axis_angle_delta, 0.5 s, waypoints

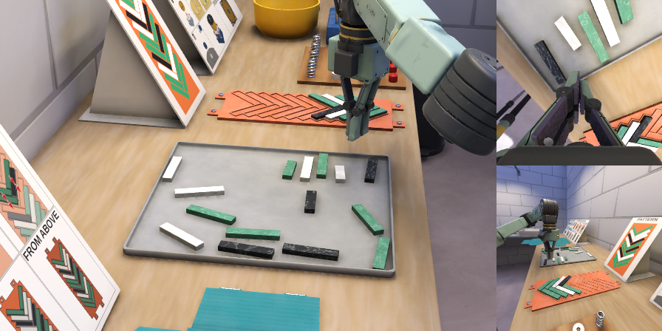R 561 -49 62, -2 3 -100, 86 -51 -4, 0. Base. Camera 563 1111 586, 13 -88 -46, -99 -15 1

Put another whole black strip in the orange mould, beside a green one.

position: -2.8 7.0 -1.8; rotation: -0.05 -0.07 1.00 26.8; gripper: 2.2
base: 0.0 0.0 0.0
